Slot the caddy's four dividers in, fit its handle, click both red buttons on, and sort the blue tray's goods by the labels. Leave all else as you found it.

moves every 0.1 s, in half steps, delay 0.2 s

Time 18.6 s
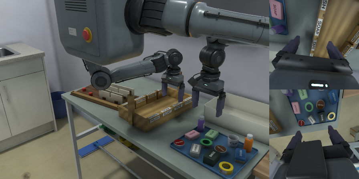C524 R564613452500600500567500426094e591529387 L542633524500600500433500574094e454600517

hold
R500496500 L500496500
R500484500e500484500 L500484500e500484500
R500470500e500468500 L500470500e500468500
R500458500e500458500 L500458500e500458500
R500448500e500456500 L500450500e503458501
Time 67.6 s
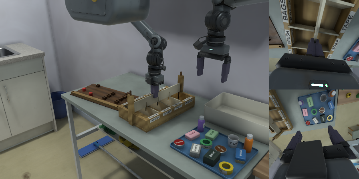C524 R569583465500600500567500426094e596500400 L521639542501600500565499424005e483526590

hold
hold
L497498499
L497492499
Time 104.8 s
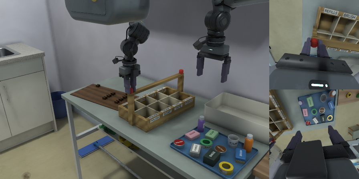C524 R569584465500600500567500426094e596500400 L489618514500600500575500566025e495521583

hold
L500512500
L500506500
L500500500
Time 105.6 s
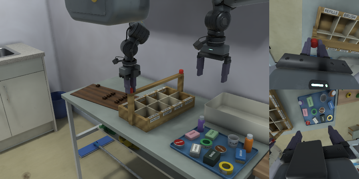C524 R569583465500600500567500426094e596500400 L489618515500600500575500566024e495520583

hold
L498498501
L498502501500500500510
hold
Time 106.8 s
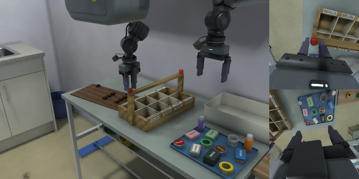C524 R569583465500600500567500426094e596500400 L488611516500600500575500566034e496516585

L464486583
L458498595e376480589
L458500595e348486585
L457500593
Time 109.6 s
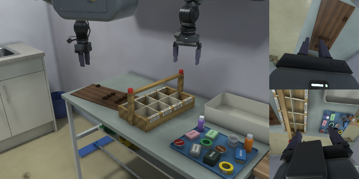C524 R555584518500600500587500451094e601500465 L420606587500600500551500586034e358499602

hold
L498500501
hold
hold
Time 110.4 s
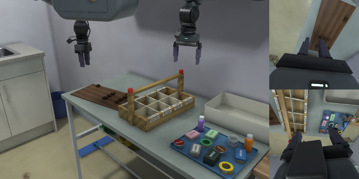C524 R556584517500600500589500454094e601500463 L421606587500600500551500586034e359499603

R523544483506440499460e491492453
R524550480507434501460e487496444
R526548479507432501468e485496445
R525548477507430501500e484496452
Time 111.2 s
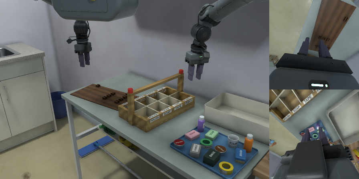C524 R566604509494600507590502544032e597498446 L421606587500600500551500586034e359499603

R522548476504430505500
R523548478504432505500
R521548479504432505500
R522548476504430505500
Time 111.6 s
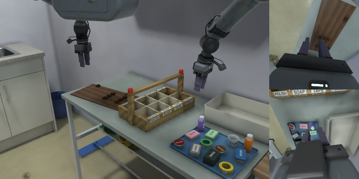C524 R571615504488599506556502583032e597499445 L421606587500600500551500586034e359499603

R522550476503432505500
R524550476503432505500
R522546476503434505500
R517536481503448505500
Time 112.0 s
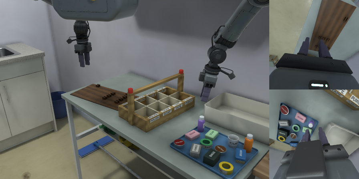C524 R576626499482598500508501600032e597503448 L421606587500600500551500586034e359499603

R512524488502464504500e505508520
R506512495501482502500
R504504498500494500500
R499500498
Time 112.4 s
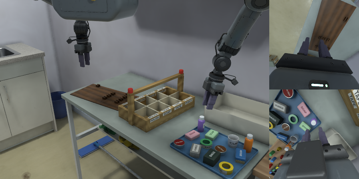C524 R579632496479598496479500598032e598506452 L421606587500600500551500586034e359499603

hold
hold
hold
hold
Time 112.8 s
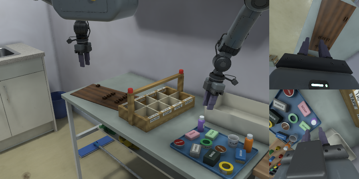C524 R579632496480598495478500598032e598506452 L421606587500600500551500586034e359499603

R490510498
R481520498
R473536495
R473550495
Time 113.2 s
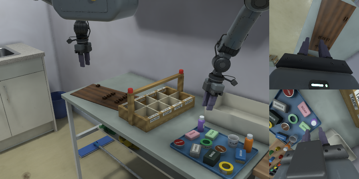C524 R577634495479598495478500598032e598507453 L421606587500600500551500586034e359499603

R480552496
R493542499
R500528500
R500516500
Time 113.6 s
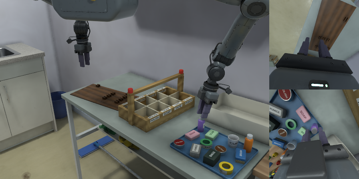C524 R573645495479598495478500598032e597514458 L421606587500600500551500586034e359499603

hold
hold
R500500500500500500486
hold
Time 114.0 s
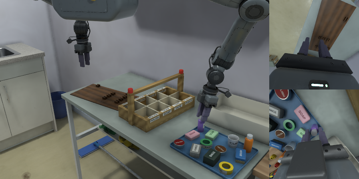C524 R573647494479598495478500598032e597515459 L421606587500600500551500586034e359499603

R500500500
hold
hold
hold
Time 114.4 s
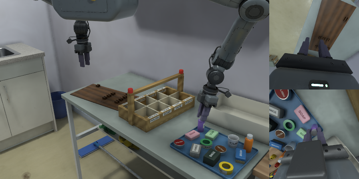C524 R573647494479598495478500598021e597515459 L421606587500600500551500586034e359499603

hold
R500500500500500500496
hold
hold
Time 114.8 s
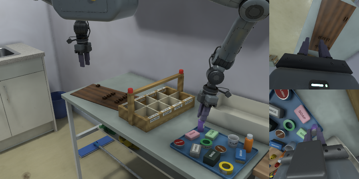C524 R573647494479598495478500598020e597515459 L421606587500600500551500586034e359499603

R500484500
R500466500
R503440501
R498416501
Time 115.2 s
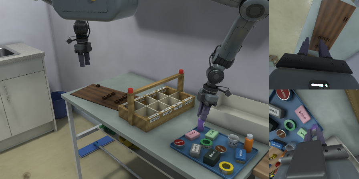C524 R572643494480598495478500598020e598513457 L421606587500600500551500586034e359499603

R485404505500490500500
R468408513500478500500
R440426524500458500500
R419446534498442501500
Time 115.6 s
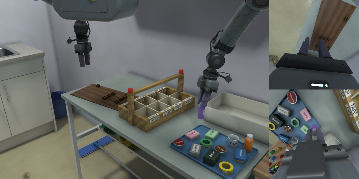C524 R569624496481598494471500596020e598503449 L421606586500600500551501586034e359499603

R406456540498436501500e515526579
R406458540500436500500e512530601
R408458539500434500500
R408458539498434501500
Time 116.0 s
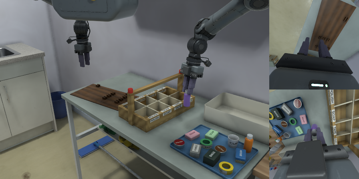C524 R550613504485598486431500573020e600507464 L421606587500600500551500586034e359499603

R409456541498436501500e486520659
R409456541500436500500e471490688
R409458541500434500500e449466703
R409460541498436501500e418456697
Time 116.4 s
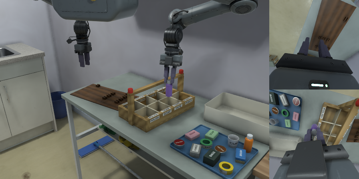C524 R530603512494598481405500531020e597511498 L421606587500600500551500586034e359499603

R409468541498436501500e393452681
R407476542498436501500e375450658
R501498497500500500500
R496498502500498500500
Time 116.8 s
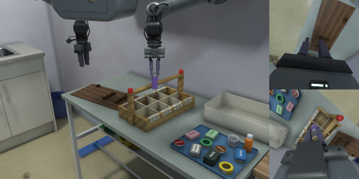C524 R519598517499598479400500505020e587506522 L421606587500600500551500586034e359499603

hold
hold
hold
hold
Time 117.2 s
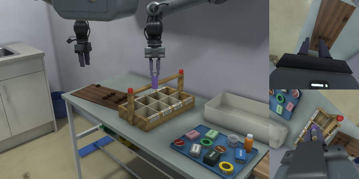C524 R519598517499598479400500504020e587506523 L421606587500600500551500586034e359499603

R502500499 B499501500
hold
R500500500 L500500500
hold
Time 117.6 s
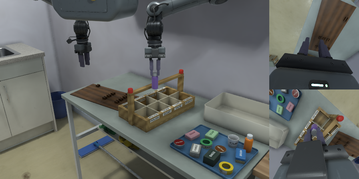C524 R519598517499598479400500504020e587506522 L421606586500600500551501586034e358499603

hold
hold
hold
hold
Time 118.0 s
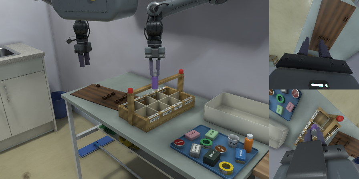C524 R519598517499598479400500504020e587506522 L421606587500600500551500586034e358499603

hold
hold
hold
hold
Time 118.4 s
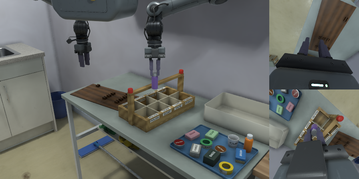C524 R519598517499598479400500504020e587506522 L421606587500600500551500586034e358499603

hold
hold
hold
hold
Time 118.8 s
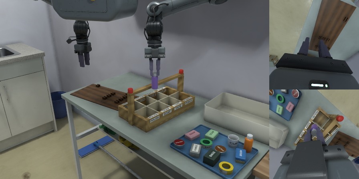C524 R519598517499598479400500504020e587506522 L421606587500600500551500586034e358499603

hold
hold
hold
hold
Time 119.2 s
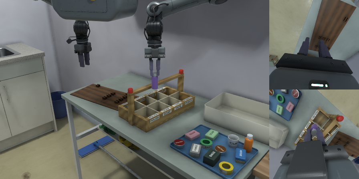C524 R519598517499598479400500504020e587506522 L421606587500600500551500586034e358499603

hold
hold
R500508500e500510500 L500510500e500510500
R500524500e500524500 L500524500e500524500
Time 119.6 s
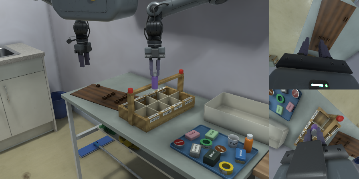C524 R519598517499598479400500504020e587506522 L421606587500600500551500586034e358499603

R500536500e500536500 L499536498e500536500
R500538500e500538500 L500538500e500540500
R500530500e500530500 L501530502e500532500
hold
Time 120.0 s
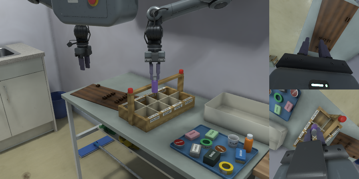C524 R519605517499598479400500504020e587513522 L421613587500600500551501586034e359506603

L500502500
hold
hold
hold
